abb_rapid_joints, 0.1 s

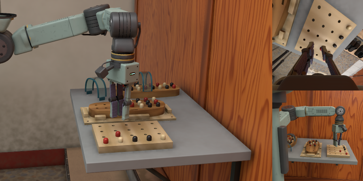R joints -3 105 87 91 74 93 58, 614 -376 82, 0 0 -100, 54 -84 0, 24. Torso joints 585. Camera 483 -1427 465, 15 95 -29, 99 -15 3
MoveAbsJ [-2.8,105.4,86.8,90.9,74.3,92.9,58.4], vmax, fine, tool0;
g_MoveTo 24.2;
Set_torso [584.9];

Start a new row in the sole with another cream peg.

MoveAbsJ [4.5,104.7,88.5,84.4,75.7,92.7,60.3], vmax, fine, tool0;
